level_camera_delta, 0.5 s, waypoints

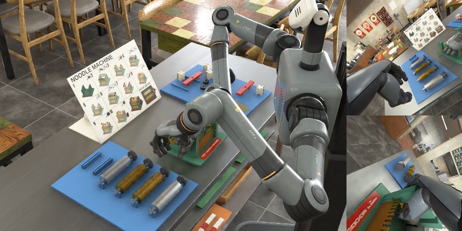R 58 1097 1317, -29 94 16, -54 -3 -84, 31, tips 17 23 123, 26 71 125, 6 70 125, -15 71 121. L 0 829 966, 1 100 0, 81 -1 -58, 30, tips 17 -24 123, 26 -70 124, 6 -70 124, -15 -70 121. Base. Camera 1172, 0 59 81, 100 0 0

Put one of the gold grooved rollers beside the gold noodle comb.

R500445499501500500500t500501500i500499500r500500500 L497510507500500500513t500509500i501491500m500491500r499491500 B500500500
